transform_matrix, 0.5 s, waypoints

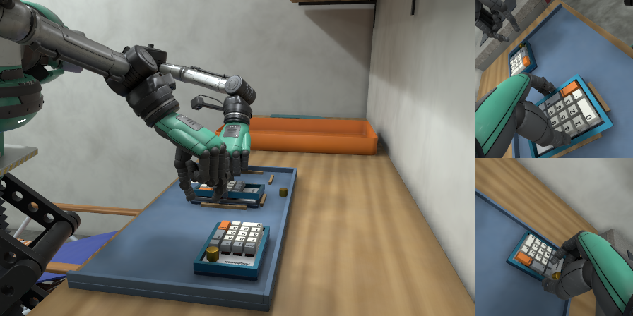R 470 -197 115, 0 0 -100, 97 -26 0, 15, tips 15 26 125, 15 68 126, 7 44 74, -10 40 66, -21 40 59. L 511 40 48, 1 1 -100, 25 97 1, 75, tips 14 -4 126, 23 -94 127, 7 -94 125, -10 -43 56, -22 -42 50. Base. Camera 498 -824 347, 4 96 -27, 100 -5 -1
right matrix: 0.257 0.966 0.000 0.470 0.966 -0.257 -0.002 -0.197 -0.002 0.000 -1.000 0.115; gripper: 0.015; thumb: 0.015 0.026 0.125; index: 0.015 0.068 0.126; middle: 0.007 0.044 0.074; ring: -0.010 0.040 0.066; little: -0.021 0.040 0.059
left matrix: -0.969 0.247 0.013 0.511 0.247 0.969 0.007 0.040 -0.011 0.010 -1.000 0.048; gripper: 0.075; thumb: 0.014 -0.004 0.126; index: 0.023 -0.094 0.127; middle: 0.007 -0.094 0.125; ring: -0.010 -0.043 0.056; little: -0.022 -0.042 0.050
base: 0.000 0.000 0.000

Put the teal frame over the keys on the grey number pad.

right matrix: 0.257 0.966 -0.002 0.472 0.966 -0.257 -0.003 -0.197 -0.003 -0.001 -1.000 0.115; index: 0.015 0.068 0.125; middle: 0.007 0.044 0.073
left matrix: -0.969 0.249 0.004 0.511 0.249 0.969 0.001 0.042 -0.004 0.003 -1.000 0.047; gripper: 0.076; thumb: 0.014 -0.003 0.126; index: 0.023 -0.095 0.126; middle: 0.006 -0.095 0.125; ring: -0.011 -0.043 0.056; little: -0.022 -0.041 0.051
